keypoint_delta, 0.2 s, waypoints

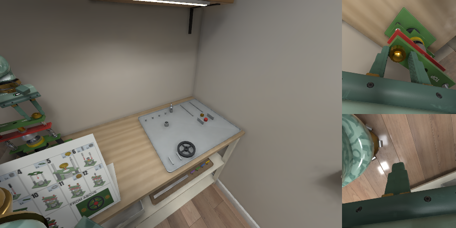R 305 950 -96, 11 98 17, 91 -17 37, 0. L -607 317 404, -1 100 -1, -54 -1 -84, 36. Base. Head 20 38. Camera 1416, 0 61 79, 100 0 0

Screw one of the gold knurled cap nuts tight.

R500500500 L500499500529501492472500510 B500500500
